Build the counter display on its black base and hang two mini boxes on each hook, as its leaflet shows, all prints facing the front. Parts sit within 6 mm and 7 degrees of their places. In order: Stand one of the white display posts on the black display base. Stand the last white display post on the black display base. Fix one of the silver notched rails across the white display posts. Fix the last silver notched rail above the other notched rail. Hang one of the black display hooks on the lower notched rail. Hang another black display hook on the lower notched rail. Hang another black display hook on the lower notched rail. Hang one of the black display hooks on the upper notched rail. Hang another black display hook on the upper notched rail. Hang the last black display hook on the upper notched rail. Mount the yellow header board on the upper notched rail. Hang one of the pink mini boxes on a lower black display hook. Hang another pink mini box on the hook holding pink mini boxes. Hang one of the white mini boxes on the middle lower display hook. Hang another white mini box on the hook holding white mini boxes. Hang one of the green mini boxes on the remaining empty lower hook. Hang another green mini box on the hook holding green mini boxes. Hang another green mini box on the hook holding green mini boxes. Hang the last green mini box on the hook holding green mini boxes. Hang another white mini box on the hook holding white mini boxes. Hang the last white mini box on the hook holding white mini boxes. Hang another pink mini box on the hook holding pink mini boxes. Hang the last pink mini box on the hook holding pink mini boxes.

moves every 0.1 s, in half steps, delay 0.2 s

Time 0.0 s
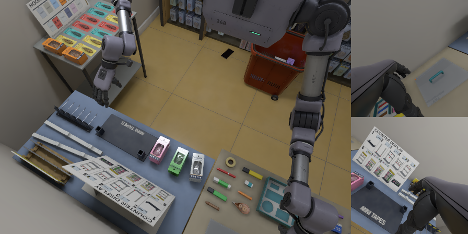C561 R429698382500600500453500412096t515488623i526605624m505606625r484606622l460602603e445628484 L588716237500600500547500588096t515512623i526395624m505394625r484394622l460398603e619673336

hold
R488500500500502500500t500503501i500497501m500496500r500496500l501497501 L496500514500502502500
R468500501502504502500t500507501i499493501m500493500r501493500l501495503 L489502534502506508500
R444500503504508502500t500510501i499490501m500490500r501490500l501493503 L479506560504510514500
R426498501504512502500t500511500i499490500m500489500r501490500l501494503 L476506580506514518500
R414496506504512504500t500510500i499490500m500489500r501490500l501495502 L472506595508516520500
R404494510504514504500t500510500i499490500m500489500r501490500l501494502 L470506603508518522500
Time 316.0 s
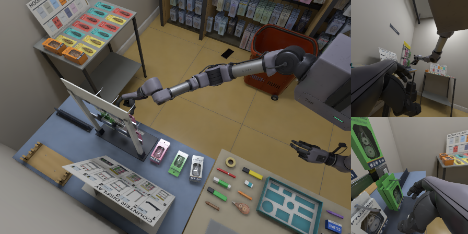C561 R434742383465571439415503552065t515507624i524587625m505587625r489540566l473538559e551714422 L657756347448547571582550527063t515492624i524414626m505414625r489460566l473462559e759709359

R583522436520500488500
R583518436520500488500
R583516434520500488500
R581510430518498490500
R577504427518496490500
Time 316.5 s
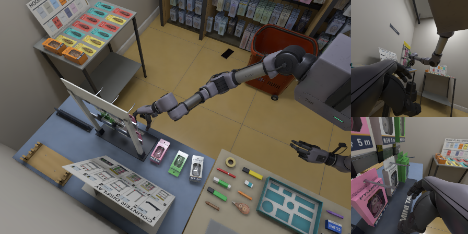C561 R457749368474586457416502555065t515507624i524587625m505587625r489540566l473538559e560725416 L657756347448547571582550527063t515492624i524414626m505414625r489460566l473462559e759709359

R575500423518494490500
R570498419518494490500
R572496415518494488500
R568496415518492488500
R568500415520492488500
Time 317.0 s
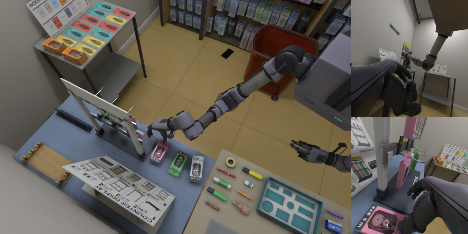C561 R478750349482594472415500553065t515507624i524587625m505587625r489540566l473538559e571735394 L657756347448547571582550527063t515492624i524414626m505414625r489460566l473462559e759709359

R568506417522492488500
R561512427520490488500
R549520441520492488500
R533524459518494490500
R520524476512494494500
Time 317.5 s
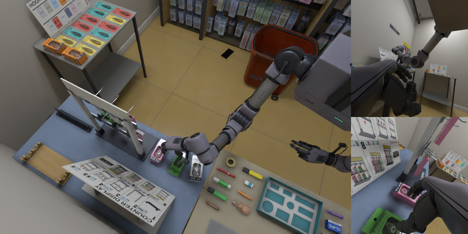C561 R497751328494599489412500547065t515507624i524587625m505587625r489540566l473538559e583734367 L657756347448547571582550527063t515492624i524414626m505414625r489460566l473462559e759709359

R510520490508496496500
R504514498
R500506498502500500500
R500502498
hold
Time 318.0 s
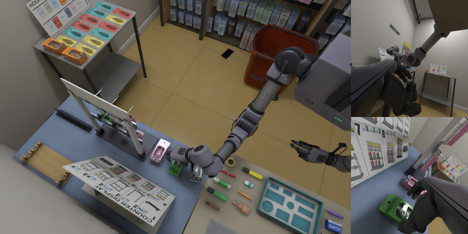C561 R503756322500600500410500543065t515507624i524587625m505587625r489540566l473538559e586732360 L657756347448547571582550527063t515492624i524414626m505414625r489460566l473462559e759709359

hold
hold
R502516498500502500500
R502532498500504498500
R502538498
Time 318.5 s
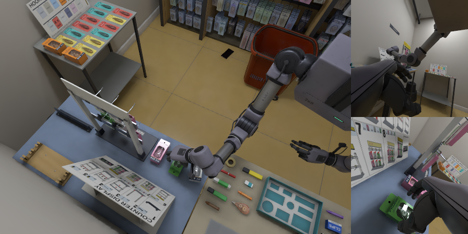C561 R503757322500600500410500544065t515507624i524587625m505587625r489540566l473538559e586732360 L657756347448547571582550527063t515492624i524414626m505414625r489460566l473462559e759709359

R500532500498502500500
R500520500
hold
hold
Rt500502500i500498500m500498500
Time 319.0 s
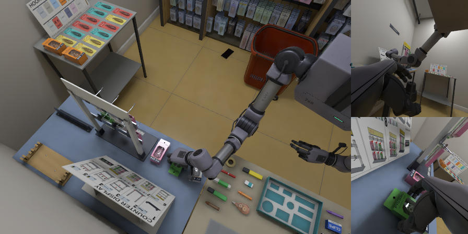C561 R503764322501600500411501546065t515507624i524587625m505587625r489540566l473538559e587733361 L657756347448547571582550527063t515492624i524414626m505414625r489460566l473462559e759709359

Rt500505500i500495500m500495500
hold
Rt500505500i500495500m500495500
Rt500504500i500495500m500495500
Rt500504500i500495500m500495500
Rt500502500i500499500m500499500
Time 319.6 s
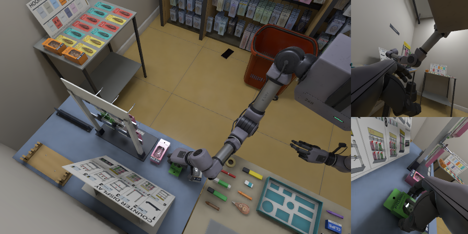C561 R503764322501600500411501545056t515512624i524582625m505582626r489540566l473538559e587733361 L657756347448547571582550527063t515492624i524414626m505414625r489460566l473462559e759709359

Rt501508500i500498500m500498499r500500499l500500499
Rt501514498i500495499m500495498r500500497l500500497
Rt501515498i500494499m500493498
Rt501515498i499492499m500492498r500500497
Ri499491499r500500497l500500498
Rl500500498
